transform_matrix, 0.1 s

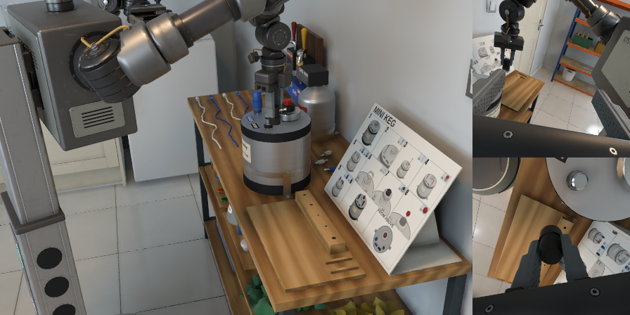R 523 -166 291, 0 0 -100, 94 34 0, 25. L 376 229 487, -4 -99 -11, -100 3 7, 110. Camera -233 -1286 833, 44 78 -45, 86 -51 -5
right matrix: -0.336 0.942 -0.001 0.523 0.942 0.336 -0.005 -0.166 -0.004 -0.003 -1.000 0.291; gripper: 0.025
left matrix: 0.063 -0.997 -0.039 0.376 -0.115 0.032 -0.993 0.229 0.991 0.067 -0.112 0.487; gripper: 0.110

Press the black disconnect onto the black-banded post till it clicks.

right matrix: -0.645 0.764 -0.004 0.540 0.764 0.645 0.000 -0.126 0.003 -0.003 -1.000 0.305; gripper: 0.001
left matrix: 0.064 -0.997 -0.039 0.376 -0.114 0.031 -0.993 0.230 0.991 0.067 -0.112 0.487
